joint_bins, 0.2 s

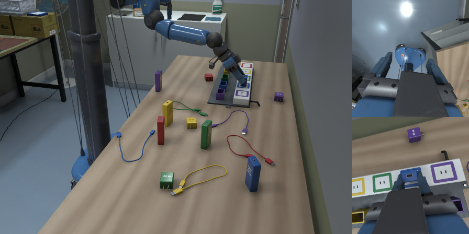R joints 74 5 80 12 -47 -19, 254 -708 921, 32 -56 -77, -87 -49 0, 37. L joints -17 19 96 0 -115 17, 518 85 1058, 0 0 -100, 0 -100 0, 94. Torso joints 845. Base. Camera -973 -1452 1478, 64 61 -48, 69 -72 0

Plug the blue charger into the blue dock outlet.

127 132 117 127 133 128 73 129 127 129 129 128 127 255 128 128 128 128
